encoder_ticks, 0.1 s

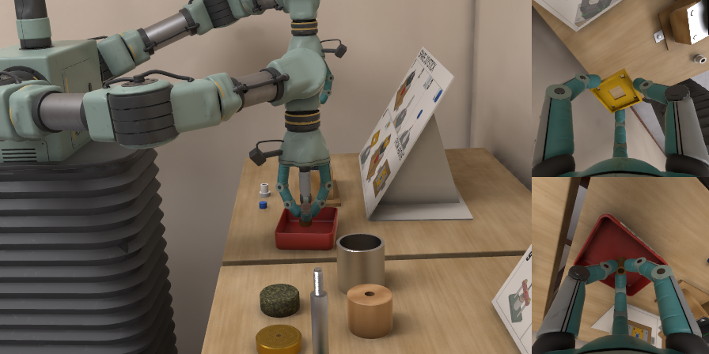R joints 95 36 -90 81 -125 114 94, 576 -231 50, 0 0 -100, -6 100 0, 11, tips 0 -13 146, 13 7 146, -11 7 146. L joints 113 30 -103 78 -108 114 -78, 564 195 161, 0 0 -100, 6 -100 0, 57, tips 0 29 146, 34 -20 147, -34 -21 147. Torso joints 242. Base. Camera 639 -1348 471, -11 95 -30, 99 10 -5
3123,2455,1024,2967,631,3344,3116,11,0,-13,146,13,7,146,-11,7,146,3338,2393,878,2938,816,3347,1162,57,0,29,146,34,-20,147,-34,-21,147,242,0,0,2048

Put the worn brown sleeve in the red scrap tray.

3100,2457,1027,2971,624,3322,3129,0,0,-9,145,8,5,144,-7,4,144,3339,2393,878,2938,816,3347,1163,42,0,24,145,18,-15,143,-19,-16,143,243,0,0,2048
